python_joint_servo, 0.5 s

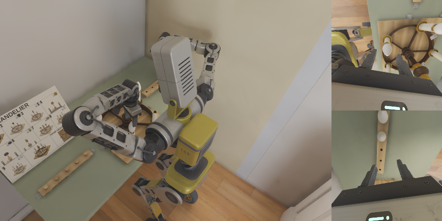R joints 126 67 -125 92 -76 89 90, 439 -407 181, 0 1 -100, -94 -34 0, 56. L joints 146 35 -109 134 -45 74 159, 239 100 256, 0 0 -100, 96 -27 0, 56. Torso joints 331. Base. Camera -284 627 1147, 36 -57 -74, -79 -61 8
right.servo_j([2.195, 1.169, -2.173, 1.597, -1.334, 1.549, 1.577])
right.gripper.move(0.056)
left.servo_j([2.553, 0.610, -1.909, 2.340, -0.790, 1.285, 2.767])
left.gripper.move(0.056)
torso.move(0.331)
base.move(0.000, 0.000, 0.000)

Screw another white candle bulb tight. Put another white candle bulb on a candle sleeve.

right.servo_j([2.033, 1.144, -2.180, 1.346, -1.348, 1.433, 1.354])
left.servo_j([2.471, 0.511, -2.049, 2.434, -0.985, 1.063, 2.990])
